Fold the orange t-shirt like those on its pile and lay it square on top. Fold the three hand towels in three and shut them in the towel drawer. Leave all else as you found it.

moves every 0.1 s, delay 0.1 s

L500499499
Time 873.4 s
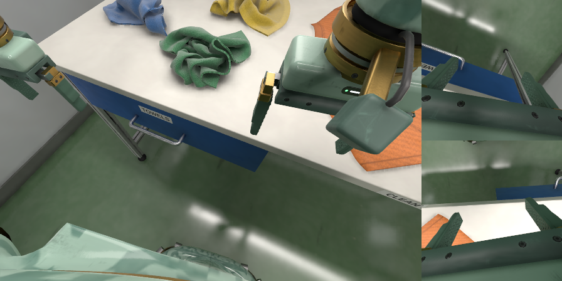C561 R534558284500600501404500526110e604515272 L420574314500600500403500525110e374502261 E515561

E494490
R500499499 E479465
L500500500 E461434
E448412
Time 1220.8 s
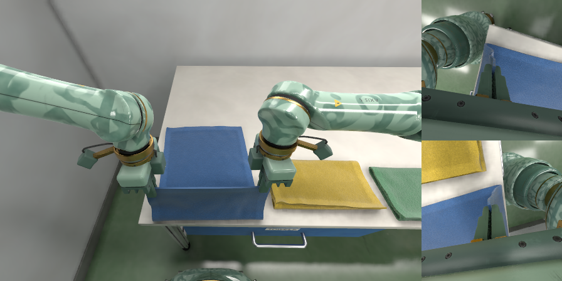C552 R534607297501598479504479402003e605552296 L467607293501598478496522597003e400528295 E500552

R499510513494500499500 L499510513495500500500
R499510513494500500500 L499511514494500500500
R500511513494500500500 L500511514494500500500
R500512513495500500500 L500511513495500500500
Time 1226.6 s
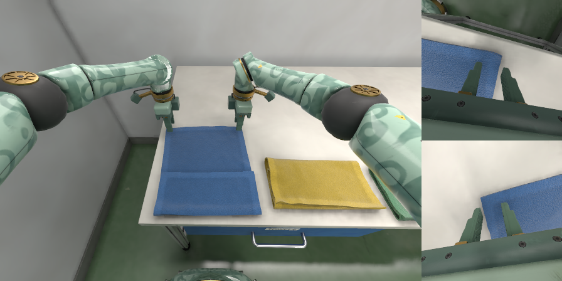C552 R528625366500600495502495400034e564555308 L463626364500600495498505600034e429549307 E500552

R501506501 L499505500500499500500
R502512501 L498512500
R501516501 L498516500500499500500
R500514502 L498514500500498500500
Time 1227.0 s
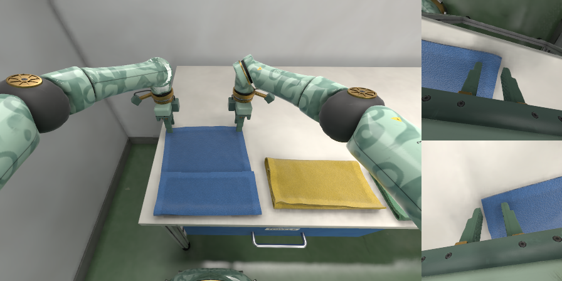C552 R529629366500600495502495400034e562558307 L462629364500600495497505600034e430552307 E500552

R500508501 L498508500
hold
hold
hold
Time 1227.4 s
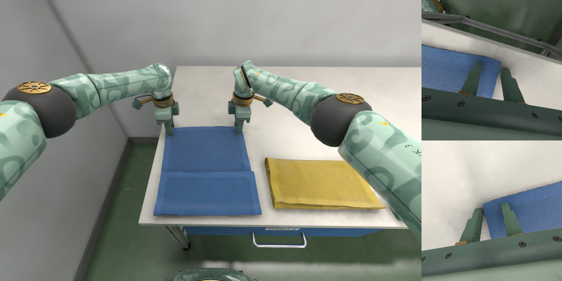C552 R529631367500600495502495400034e560559307 L462632365501600495496505600034e431553307 E500552

R500501500500500500497 L500501499500500501497
hold
R500501500500500500497 L500501500501500500497
hold
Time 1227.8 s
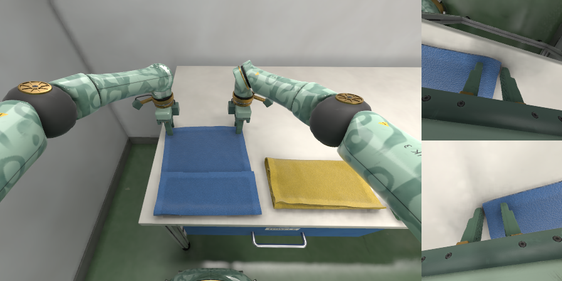C552 R529631367500600494502494400028e559559307 L462632365500600495496505600029e431553307 E500552

R500501500501500500497 L500502500500500500497
hold
R500501500500500500497 L500501500500500500497
hold
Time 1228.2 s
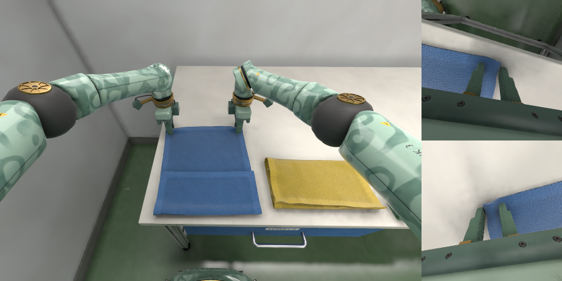C552 R529631367500600495502495400023e560559307 L462632365500600495496505600023e431553307 E500552

R500501500500500500497 L500502500500500500497
hold
R500501500501500500497 L500502500500500500497
hold
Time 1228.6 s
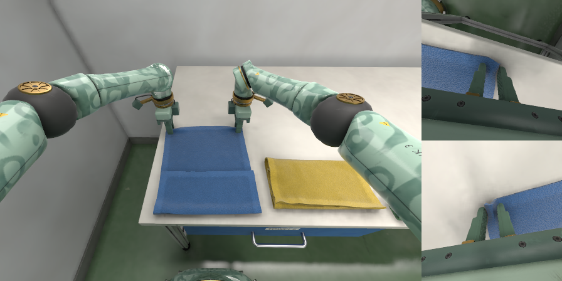C552 R529631367500600494502494400017e560559307 L462632365500600494496506600018e431553307 E500552

R500501501500500500497 L500502500501500500497
hold
R500501500500500500497 L500502500500500500497
hold
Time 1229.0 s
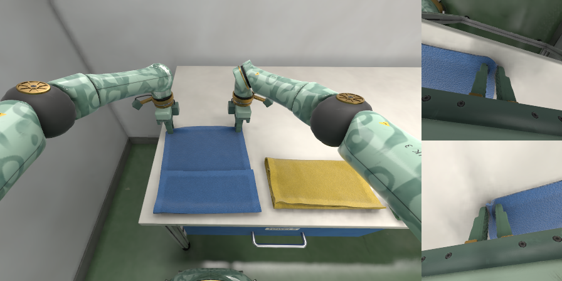C552 R529631367500600495502495400011e560559307 L462632365500600495496505600013e431553307 E500552

R501501500500500500497 L500502500500500500497
hold
R500501500500500500497 L500502500500500500497
hold
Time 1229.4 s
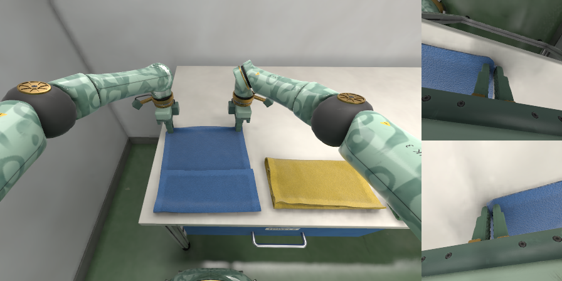C552 R529631367500600494502494400005e560559307 L462632365501600495496505600006e431553307 E500552

hold
hold
hold
R500501500500500500508
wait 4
R500502500500500500490
hold
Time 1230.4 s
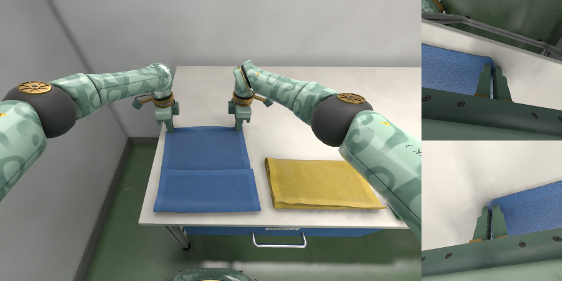C552 R529631367500600494502494400005e560559307 L462632365500600494496506600006e431553307 E500552

R500501500
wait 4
R500492496502500500500 L500493496502501500500
R501483491503500500500 L500483492503501501500
R502476488504500500500 L500476490504501501500
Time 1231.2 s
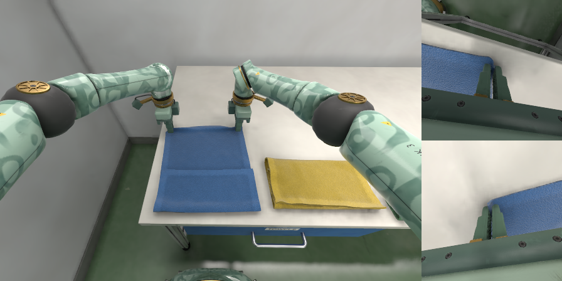C552 R529629366500600496502496400004e567557307 L462630363500600496496504600006e427550306 E500552

R501476487503500500500 L500476488504502500500
R501477486503500500500 L499477487503501500500
R501480484502500500500 L500480486503500500500e482480496
R501480484503500500500 L500480485503500500500e483480495
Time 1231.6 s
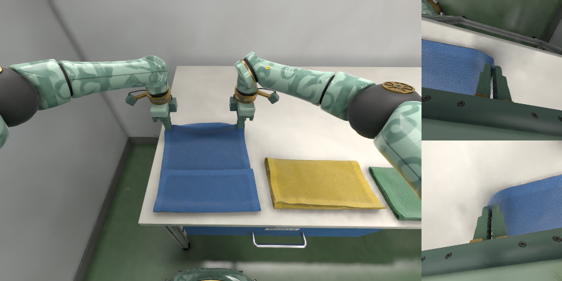C552 R529620360500600502502502400004e579552307 L462620359500600502498498600006e418542305 E500552

R501480484503500500500 L500479484503500500500e483483494
R501479484503500500500 L500479484503500500500e485484494
R501481484503500500500 L500481484502500500500e487484494
R502483482503500500500 L501483482502500500500
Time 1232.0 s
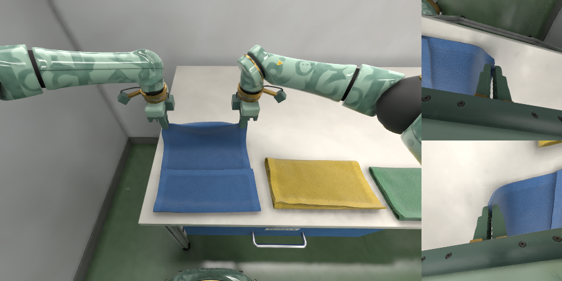C552 R530611354500600507502507400004e587547305 L462612352500600507498493600006e411534302 E500552

R502485480502500500500 L501486479503500500500
R501487478502500500500 L501487477503500500500
R501487478503500500500 L500487478502500500500
R502487478503500500500 L500487478502500500500
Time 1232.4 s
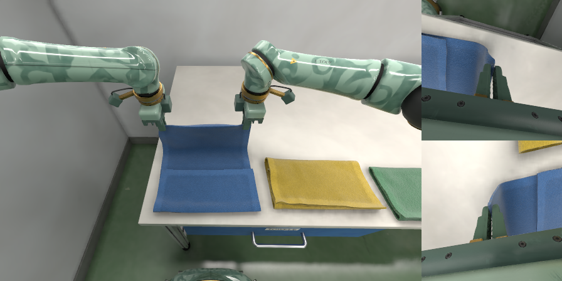C552 R530605345500599511502511401004e593545303 L463606344500599511498489599006e405529299 E500552

R502488479503500500500 L500488480503500501500
R501493487 L500493487
L500497495
R500500500
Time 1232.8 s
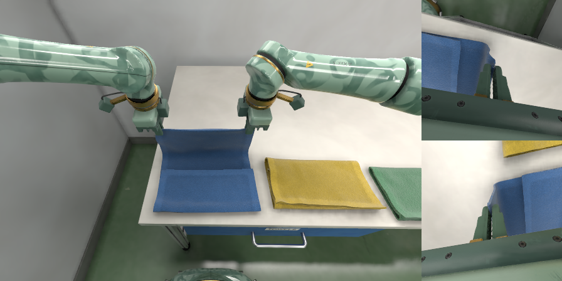C552 R531601339500599514502514401004e596543302 L463602337499599515498485599006e403526297 E500552

L500500500
hold
B494500500
B480500500
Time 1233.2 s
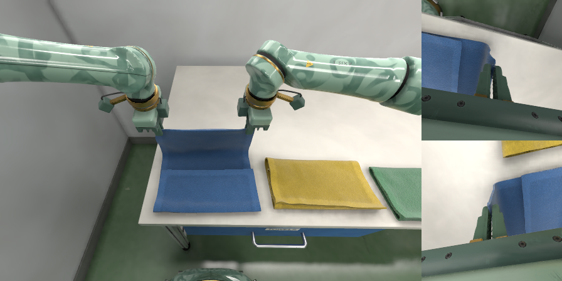C552 R531601339500599514502514401004e596543301 L463602337499599514498486599006e403526296 E500552

B466500500
B460500500
B464500500
B478500500
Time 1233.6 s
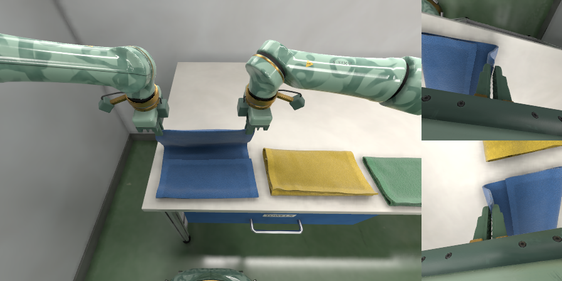C552 R531601339500599514502514401004e596543301 L463602338499599514498486599006e403526296 E500552

hold
hold
hold
hold
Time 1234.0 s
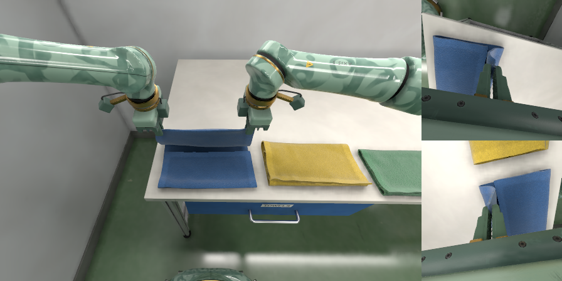C552 R531602339500599513502513401004e596543301 L463602337499599514498486599006e403526296 E500552

hold
R501504495502500500500 L501504495502500500500
R502508490503500500500 L502508490503500500500
R502509487504500500500 L502508487504500500500
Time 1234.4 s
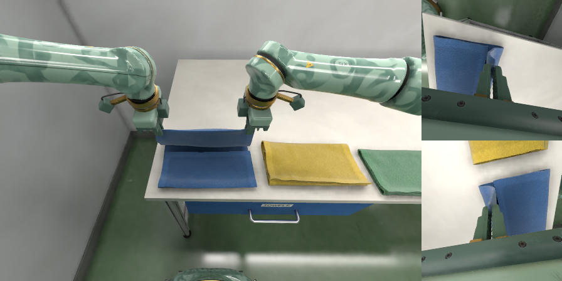C552 R531603337500599515502515401004e598544301 L464603336499599516498484599006e402527296 E500552

R502508486505500500500 L501508486504500500500
R502508487505500500500 L501509487504500500500
R502509487504500500500 L502509487504500500500
R502511486503500500500 L502510487504500500500
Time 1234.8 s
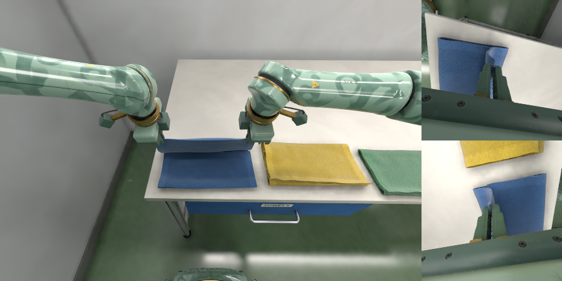C552 R532606332500598522502522402004e601547299 L465607331499598521498479598006e401528296 E500552

R502512486503500500500 L501512486503500500500
R501512487504500500500 L500512486503500500500
R501512486504500500500 L500513486503500500500
R501512486503500500500 L501512486503500500500
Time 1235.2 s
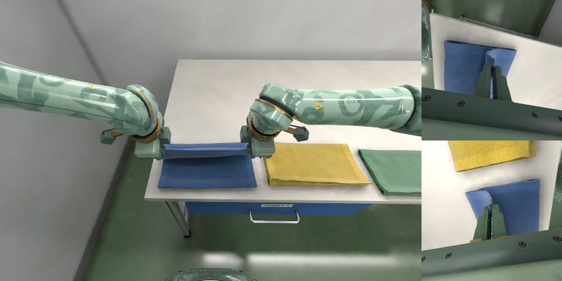C552 R532612326500596526502526404004e603550297 L465612325499597526498474597006e400531296 E500552

R501512486503500500500 L501512486503500500500
R501512487503500500500 L501512486503500500500
R501512487503500500500 L500512487503500500500
R501512487503500500500 L500511488502500500500
